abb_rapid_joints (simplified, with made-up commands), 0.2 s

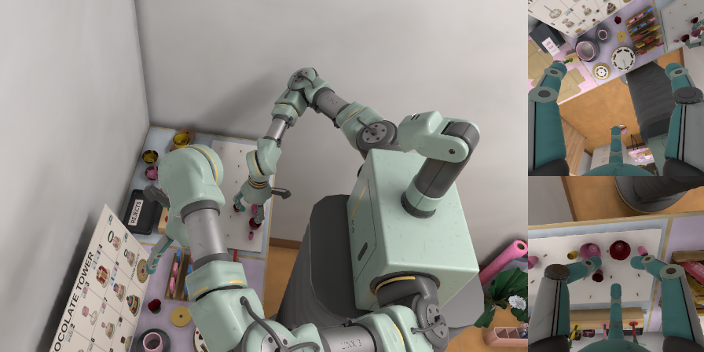R joints 55 64 -90 130 84 -92 44, 315 -292 97, 0 0 -100, 60 80 0, 49, tips 0 -32 147, 28 16 146, -28 16 146. L joints 123 26 -94 96 -100 120 -60, 446 99 519, 0 0 -100, 0 -100 0, 142, tips 0 82 147, 71 -41 147, -71 -41 147. Torso joints 498. Base. Camera 381 515 1291, -6 -62 -78, -99 -4 11
T_ROB_R: MoveAbsJ [54.7,63.8,-89.5,129.6,84.2,-91.5,44.1], v10, fine, tool0;
T_ROB_R: g_MoveTo 48.7;
T_ROB_R: Set_thumb [0.0,-32.5,146.7];
T_ROB_R: Set_index [28.2,16.3,146.5];
T_ROB_R: Set_middle [-27.7,16.0,146.3];
T_ROB_L: MoveAbsJ [123.1,26.1,-94.1,96.2,-100.3,120.0,-59.8], v10, fine, tool0;
T_ROB_L: g_MoveTo 142.1;
T_ROB_L: Set_thumb [0.0,82.0,146.6];
T_ROB_L: Set_index [71.1,-41.0,146.5];
T_ROB_L: Set_middle [-71.1,-41.0,146.5];
Set_torso [498.4];
Set_base [0.0,0.0,0.0];

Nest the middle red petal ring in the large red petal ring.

T_ROB_R: MoveAbsJ [52.1,62.6,-90.5,130.4,80.4,-91.1,48.2], v150, fine, tool0;
T_ROB_R: g_MoveTo 48.8;
T_ROB_R: Set_thumb [0.0,-31.8,146.6];
T_ROB_R: Set_index [28.2,16.4,146.4];
T_ROB_R: Set_middle [-27.9,16.0,146.3];
Set_base [0.0,0.1,0.0];
